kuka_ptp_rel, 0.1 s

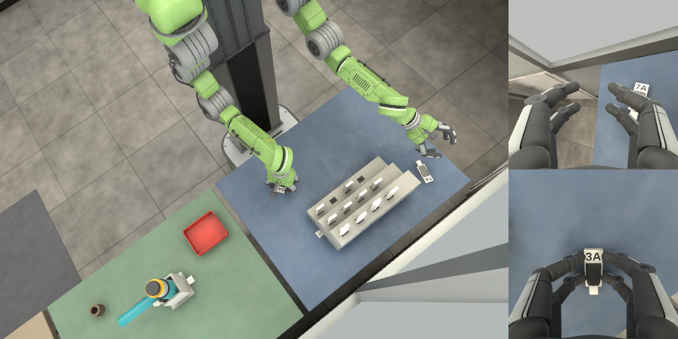R joints -6 -28 44 86 134 128 -76, 389 -165 14, 0 0 -100, -81 -59 0, 22, tips 19 -18 146, 18 20 146, -18 19 146, -18 -19 146. L joints 2 -23 69 46 134 56 -102, 638 312 110, 67 40 -62, 9 -88 -47, 41, tips 19 28 146, 18 -28 146, -18 -28 146, -18 28 146. Torso joints 750. Base. Camera 743 -358 1257, -35 11 -93, 59 80 -13

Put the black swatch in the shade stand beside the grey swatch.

R: PTP_REL {A1 -1.77, A2 -1.05, A3 -0.01, A4 2.36, A5 -0.20, A6 -1.54, A7 1.50}
R: GRIP(7.1)
L: PTP_REL {A1 0.01, A2 -0.06, A3 0.02, A4 0.05, A5 0.01, A6 -0.01, A7 -0.01}
L: GRIP(40.4)
